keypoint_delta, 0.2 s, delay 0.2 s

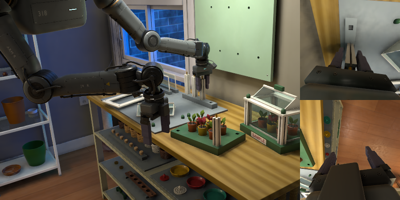R -12 467 1008, 0 100 0, -59 0 -81, 94. L 248 536 1730, 0 100 0, -92 -1 -39, 41. Base. Camera 643, -2 32 95, 100 7 0

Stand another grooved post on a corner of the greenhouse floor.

R500500500 L500507499538501517464500486 B500500500
